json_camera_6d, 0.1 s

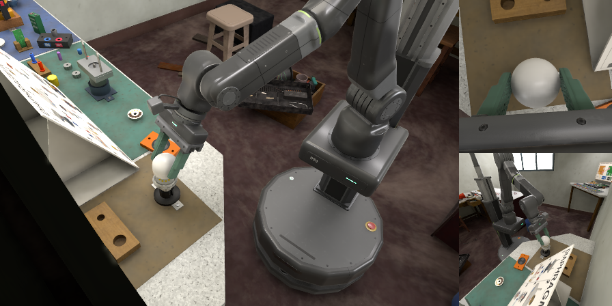R -144 25 756, -44 80 41, -66 -60 46, 56. Camera 705, 7 -67 -74
{"arm": {"position": [-0.144, 0.025, 0.756], "rotation": [-0.612, 0.069, -0.788, -0.658, -0.597, 0.459], "gripper": 0.056}}

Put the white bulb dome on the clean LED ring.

{"arm": {"position": [-0.147, 0.030, 0.758], "rotation": [-0.611, 0.065, -0.789, -0.656, -0.599, 0.458], "gripper": 0.052}}
